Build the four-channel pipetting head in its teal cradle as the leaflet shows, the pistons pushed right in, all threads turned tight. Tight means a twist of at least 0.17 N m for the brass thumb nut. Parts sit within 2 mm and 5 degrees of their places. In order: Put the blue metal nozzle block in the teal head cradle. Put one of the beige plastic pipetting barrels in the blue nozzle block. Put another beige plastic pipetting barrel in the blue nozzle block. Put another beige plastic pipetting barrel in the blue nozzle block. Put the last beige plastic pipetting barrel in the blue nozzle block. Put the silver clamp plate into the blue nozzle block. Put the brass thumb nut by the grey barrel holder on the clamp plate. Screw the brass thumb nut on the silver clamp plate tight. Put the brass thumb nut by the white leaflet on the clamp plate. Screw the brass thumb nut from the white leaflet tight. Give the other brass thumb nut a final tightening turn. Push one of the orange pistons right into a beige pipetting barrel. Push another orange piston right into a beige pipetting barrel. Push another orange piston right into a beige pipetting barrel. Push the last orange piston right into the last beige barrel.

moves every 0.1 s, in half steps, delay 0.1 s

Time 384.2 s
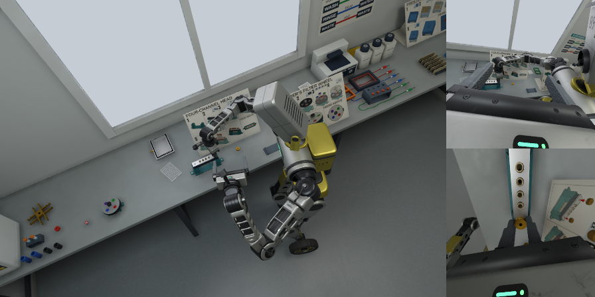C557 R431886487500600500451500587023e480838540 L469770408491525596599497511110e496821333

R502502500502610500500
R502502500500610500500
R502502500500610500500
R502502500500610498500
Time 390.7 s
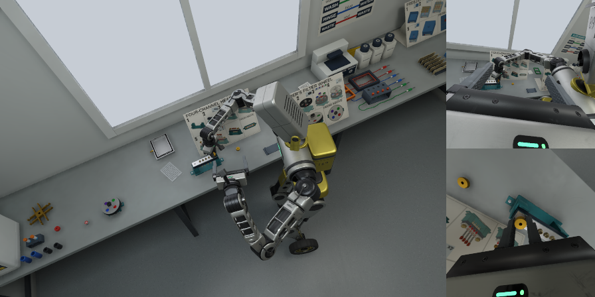C557 R431886487500600500464500407024e478829543 L469770408491525596599497511110e496821333

R500500500500608500500
R500500500500608500500
R500500500500608500500
R500500500500608500500
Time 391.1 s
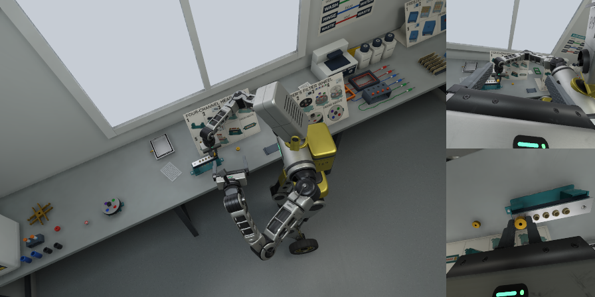C557 R431886487500600500404500470024e478831542 L469770408491525596599497511110e496821333

R500500500500610500500
R500500500500610500500
R500500500500608500500
R500500500500608500500
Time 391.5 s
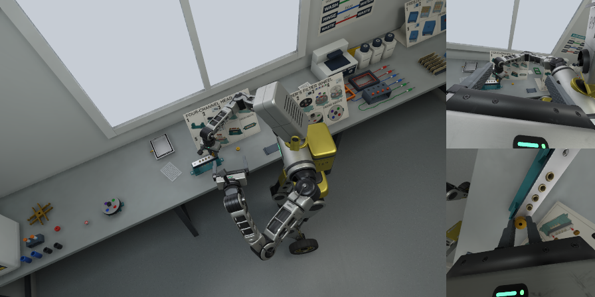C557 R431886487500600500413500549024e479834542 L469770408491525596599497511110e496821333

R500500500500608500500
R500500500500608500500
R500500500500608500500
R500500500500608500500
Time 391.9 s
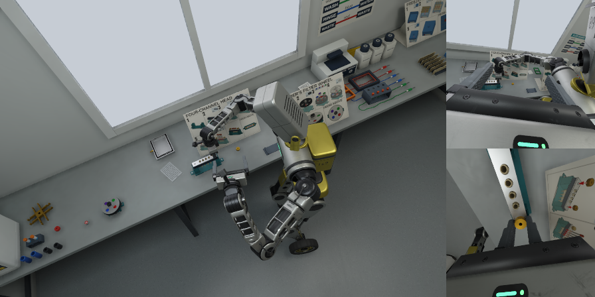C557 R431886487500600500474500597024e480837541 L469770408491525596599497511110e496821333

R500500500500608500500
R500500500500608500500
R500500500500608500500
R500500500500608500500
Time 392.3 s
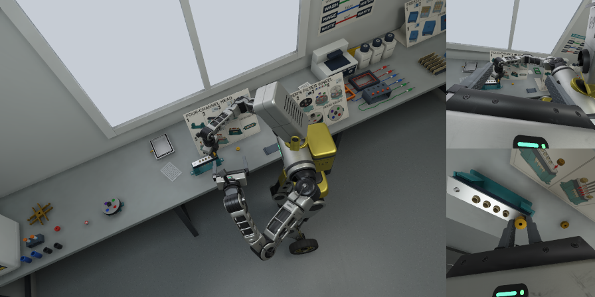C557 R431886487500600500551500586024e481840540 L469770408491525596599497511110e496821333

R500502500500608500500
R500502500500608500500
R500502500500608500500
R500502500500608500500e509526486
